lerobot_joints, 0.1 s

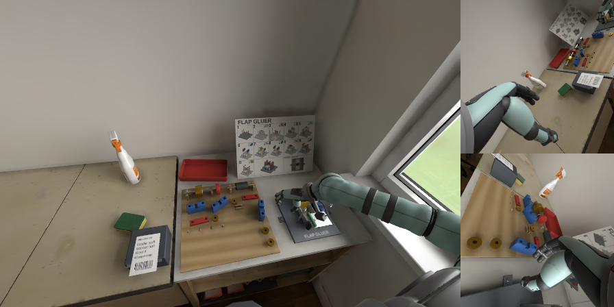R joints -6 74 -13 111 88 -44 -8, 375 -385 818, 1 -2 -100, 82 58 -1, 39, tips 13 13 105, 18 65 105, 4 66 105. L joints -14 87 44 122 129 -89 26, 358 379 1119, 0 0 -100, -87 50 0, 64, tips 13 -1 104, 17 -78 106, 3 -77 105. Torso joints 264. Base. Head -22 36. Camera 127 -33 1399, 69 -30 -66, -37 -93 4
{"right_j1.pos": -5.6, "right_j2.pos": 73.9, "right_j3.pos": -12.9, "right_j4.pos": 110.7, "right_j5.pos": 87.8, "right_j6.pos": -44.2, "right_j7.pos": -7.6, "right_grip.pos": 49, "right_thumb_x.pos": 13.1, "right_thumb_y.pos": 13.2, "right_thumb_z.pos": 104.6, "right_index_x.pos": 17.8, "right_index_y.pos": 65.0, "right_index_z.pos": 105.4, "right_middle_x.pos": 3.7, "right_middle_y.pos": 65.5, "right_middle_z.pos": 105.4, "left_j1.pos": -13.8, "left_j2.pos": 87.1, "left_j3.pos": 44.1, "left_j4.pos": 122.5, "left_j5.pos": 128.7, "left_j6.pos": -89.4, "left_j7.pos": 26.0, "left_grip.pos": 79, "left_thumb_x.pos": 12.8, "left_thumb_y.pos": -1.3, "left_thumb_z.pos": 104.5, "left_index_x.pos": 17.4, "left_index_y.pos": -78.1, "left_index_z.pos": 105.6, "left_middle_x.pos": 3.0, "left_middle_y.pos": -77.4, "left_middle_z.pos": 104.9, "t1.pos": 263.8, "forward.pos": 0.0, "left.pos": 0.0, "turn_left.pos": 0.0, "pan.pos": -22.0, "tilt.pos": 35.9}

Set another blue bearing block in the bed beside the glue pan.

{"right_j1.pos": 7.8, "right_j2.pos": 67.6, "right_j3.pos": -21.7, "right_j4.pos": 102.3, "right_j5.pos": 100.9, "right_j6.pos": -53.7, "right_j7.pos": -27.2, "right_grip.pos": 36, "right_thumb_x.pos": 13.5, "right_thumb_y.pos": 23.3, "right_thumb_z.pos": 102.6, "right_index_x.pos": 17.8, "right_index_y.pos": 58.0, "right_index_z.pos": 103.9, "right_middle_x.pos": 3.7, "right_middle_y.pos": 60.9, "right_middle_z.pos": 103.9, "left_j1.pos": -13.8, "left_j2.pos": 87.0, "left_j3.pos": 44.0, "left_j4.pos": 122.4, "left_j5.pos": 128.7, "left_j6.pos": -89.3, "left_j7.pos": 25.9, "left_grip.pos": 79, "left_thumb_x.pos": 12.9, "left_thumb_y.pos": -1.2, "left_thumb_z.pos": 104.5, "left_index_x.pos": 17.3, "left_index_y.pos": -78.1, "left_index_z.pos": 105.6, "left_middle_x.pos": 3.0, "left_middle_y.pos": -77.4, "left_middle_z.pos": 104.8, "t1.pos": 264.3, "forward.pos": 0.0, "left.pos": 0.0, "turn_left.pos": 0.0, "pan.pos": -21.8, "tilt.pos": 36.0}
